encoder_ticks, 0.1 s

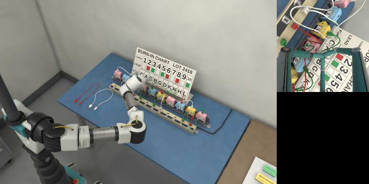R joints 79 48 -91 97 45 -42 57, 806 -179 897, 68 25 -68, 69 8 72, 0, tips 0 -3 165, 7 3 168, -7 3 168. Torso joints 317. Base. Camera -272 -955 2300, 52 40 -75, 57 -82 -4
2942,2593,1018,3155,2561,1568,2695,0,0,-3,165,7,3,168,-7,3,168,317,0,0,2048

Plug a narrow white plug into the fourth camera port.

2925,2590,1021,3158,2510,1561,2726,0,0,1,163,-4,-2,161,3,-2,162,317,0,0,2048
